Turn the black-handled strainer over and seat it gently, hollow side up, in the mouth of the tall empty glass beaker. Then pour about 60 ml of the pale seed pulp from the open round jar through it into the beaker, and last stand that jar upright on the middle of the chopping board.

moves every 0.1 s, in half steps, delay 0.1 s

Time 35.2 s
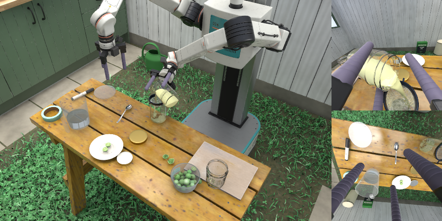C542 R439691528501600500594500533105e464617624 L492694492464506407407493535086e575629503

hold
hold
hold
hold
hold
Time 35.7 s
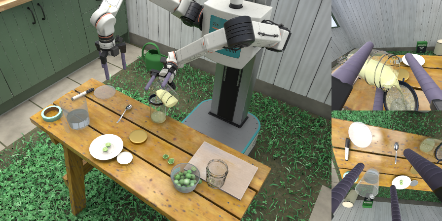C542 R439691528501600500594500533105e464617624 L492694492464506407407493535086e575629503

hold
hold
hold
hold
L504496501503500503500
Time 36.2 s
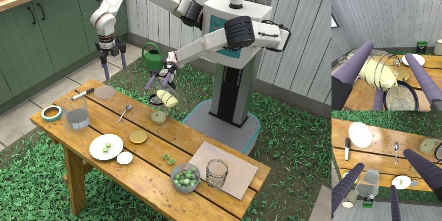C542 R439691528501600500594500533105e464617624 L492694492464506407407493535086e575629503

L504498501511500509500
L504498501519500513500e517510474
L504496499523500514500
L503494497523500514500
L505492496524500516500
